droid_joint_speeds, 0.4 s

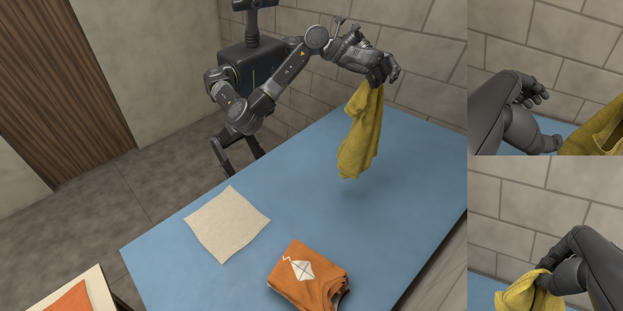R joints 94 20 -51 94 49 -78 68, 563 11 1321, 37 50 -79, 91 0 42, 0, tips 14 36 126, 20 50 125, 4 50 125, -13 47 122, -28 49 109. L joints 79 65 -55 129 47 -61 111, 496 180 1232, 51 -68 -54, -86 -46 -23, 57, tips 15 -11 125, 21 -83 126, 4 -83 125, -13 -83 121, -28 -86 110. Torso joints 325. Base. Camera 873 -732 1712, -61 39 -69, 61 79 -9

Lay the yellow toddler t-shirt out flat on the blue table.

[0.00, 0.00, 0.00, 0.00, 0.00, 0.00, 0.00, 1.00, 0.000, 0.000, 0.000, 0.000, 0.000, 0.000, 0.000, 0.000, 0.000, 0.000, 0.000, 0.000, 0.000, 0.000, 0.000, -0.42, 0.02, -0.04, 0.30, -0.78, -0.14, 0.80, 0.41, 0.000, 0.000, 0.000, 0.000, 0.000, 0.000, 0.000, 0.000, 0.000, 0.000, 0.000, 0.000, 0.000, 0.000, 0.000, 0.000, 0.000, 0.000, 0.000]
